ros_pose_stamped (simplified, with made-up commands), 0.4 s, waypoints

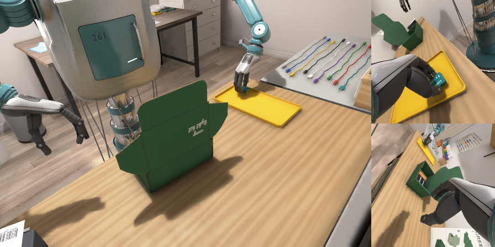R 452 -273 180, 36 2 -93, 21 97 11, 60, tips 15 9 125, 21 84 125, 4 84 125. L 349 418 31, 0 0 -100, -30 95 0, 30, tips 15 -24 124, 21 -69 125, 4 -69 125. Base. Camera 989 -256 537, -69 41 -60, 56 82 -8
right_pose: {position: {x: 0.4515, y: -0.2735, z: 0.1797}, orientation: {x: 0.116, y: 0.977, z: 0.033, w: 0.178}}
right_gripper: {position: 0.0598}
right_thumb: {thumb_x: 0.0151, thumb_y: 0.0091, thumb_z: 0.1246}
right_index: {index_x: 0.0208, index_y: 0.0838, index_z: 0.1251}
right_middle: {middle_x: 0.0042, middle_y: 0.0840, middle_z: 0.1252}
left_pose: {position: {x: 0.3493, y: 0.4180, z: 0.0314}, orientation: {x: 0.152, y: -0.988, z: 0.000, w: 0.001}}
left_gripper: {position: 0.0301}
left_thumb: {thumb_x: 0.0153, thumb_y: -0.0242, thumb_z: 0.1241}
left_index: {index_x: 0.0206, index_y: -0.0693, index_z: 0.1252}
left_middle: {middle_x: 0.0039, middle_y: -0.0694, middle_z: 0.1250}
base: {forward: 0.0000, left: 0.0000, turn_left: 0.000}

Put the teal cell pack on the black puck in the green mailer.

right_pose: {position: {x: 0.4512, y: -0.2736, z: 0.1795}, orientation: {x: 0.116, y: 0.977, z: 0.033, w: 0.178}}
right_gripper: {position: 0.0600}
right_thumb: {thumb_x: 0.0156, thumb_y: 0.0097, thumb_z: 0.1245}
right_index: {index_x: 0.0208, index_y: 0.0840, index_z: 0.1251}
right_middle: {middle_x: 0.0043, middle_y: 0.0841, middle_z: 0.1252}
left_pose: {position: {x: 0.3500, y: 0.4155, z: 0.0670}, orientation: {x: 0.153, y: -0.988, z: 0.000, w: 0.000}}
left_gripper: {position: 0.0152}
left_thumb: {thumb_x: 0.0162, thumb_y: -0.0391, thumb_z: 0.1206}
left_index: {index_x: 0.0210, index_y: -0.0606, index_z: 0.1234}
left_middle: {middle_x: 0.0041, middle_y: -0.0649, middle_z: 0.1235}
base: {forward: 0.0000, left: 0.0001, turn_left: 0.000}
